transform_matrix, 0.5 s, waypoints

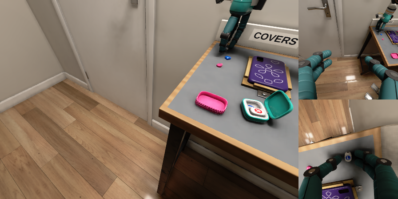R 589 -302 22, 1 1 -100, 64 -77 0, 28, tips 0 -23 146, 12 22 147, -12 22 147. L 518 194 249, 52 -56 -64, -73 -68 1, 74, tips 0 46 146, 12 -45 147, -12 -45 147. Base. Head -6 45. Camera 189 -8 192, 71 -7 -70, -10 -99 0
right matrix: 0.770 0.638 0.008 0.589 0.638 -0.770 0.006 -0.302 0.010 0.000 -1.000 0.022; gripper: 0.028; thumb: 0.000 -0.023 0.146; index: 0.012 0.022 0.147; middle: -0.012 0.022 0.147
left matrix: 0.440 -0.729 0.524 0.518 -0.461 -0.685 -0.565 0.194 0.771 0.007 -0.637 0.249; gripper: 0.074; thumb: 0.000 0.046 0.146; index: 0.012 -0.045 0.147; middle: -0.012 -0.045 0.147
base: 0.000 0.000 0.000
head: -0.101 0.781

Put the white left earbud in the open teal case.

right matrix: 0.770 0.638 0.008 0.589 0.638 -0.770 0.006 -0.302 0.011 0.000 -1.000 0.017; gripper: 0.022; thumb: 0.000 -0.018 0.146; index: 0.012 0.017 0.147; middle: -0.012 0.018 0.147
left gripper: 0.075; index: 0.012 -0.046 0.147; middle: -0.012 -0.046 0.147
head: -0.099 0.780
